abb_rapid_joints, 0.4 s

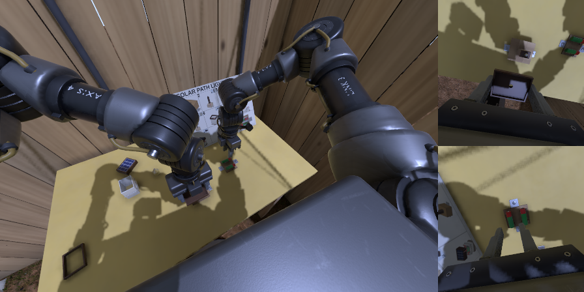R joints 106 29 -126 113 -59 2 75, 477 -229 87, 0 0 -100, -100 -10 0, 34. L joints 109 -10 -99 122 -70 10 47, 318 -33 175, 0 1 -100, 10 -100 -1, 71. Torso joints 781. Base. Camera 120 -31 622, 58 -25 -77, -40 -92 0
T_ROB_R: MoveAbsJ [105.8,28.6,-126.1,112.9,-58.6,2.4,75.1], vmax, fine, tool0;
T_ROB_R: g_MoveTo 33.7;
T_ROB_L: MoveAbsJ [109.4,-9.6,-98.7,121.8,-70.1,10.2,47.2], vmax, fine, tool0;
T_ROB_L: g_MoveTo 71.0;
Set_torso [780.7];
Set_base [0.0,0.0,0.0];

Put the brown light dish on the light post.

T_ROB_R: MoveAbsJ [105.8,28.5,-126.1,112.9,-58.6,2.4,75.1], vmax, fine, tool0;
T_ROB_L: MoveAbsJ [109.6,-8.9,-100.7,117.7,-69.2,11.0,42.3], vmax, fine, tool0;
T_ROB_L: g_MoveTo 61.5;
